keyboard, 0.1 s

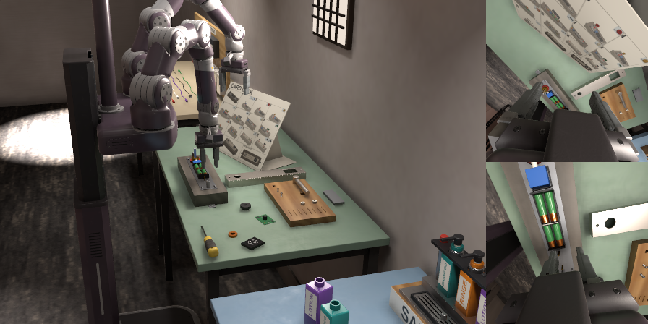R -124 833 2039, 0 100 0, 97 0 26, 37. L -35 623 2297, 0 100 -1, 88 0 -47, 94. Base. Camera 938, 0 38 93, 100 0 0

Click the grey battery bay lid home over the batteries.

R> d28 s10 z19
